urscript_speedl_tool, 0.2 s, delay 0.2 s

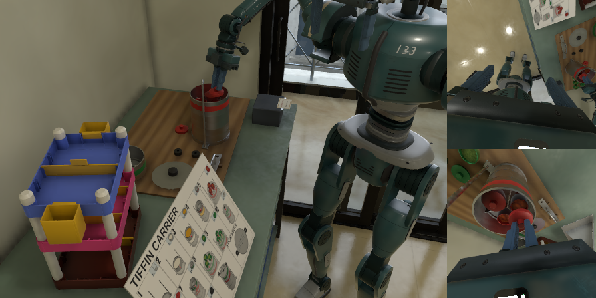R -29 687 1291, -23 94 -25, 75 1 -67, 14. L 235 329 835, 0 100 0, -66 0 75, 110. Base. Camera 916, 0 60 80, 100 1 0

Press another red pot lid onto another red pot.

speedl(in_tool([-0.005, 0.003, 0.072, 0.00, 0.59, -0.01]), a=5) # right
rq_move(255) # right
speedl(in_tool([0.000, 0.000, 0.000, 0.00, 0.00, 0.00]), a=5) # left
rq_move(0) # left
set_base([0.000, 0.000, 0.00])
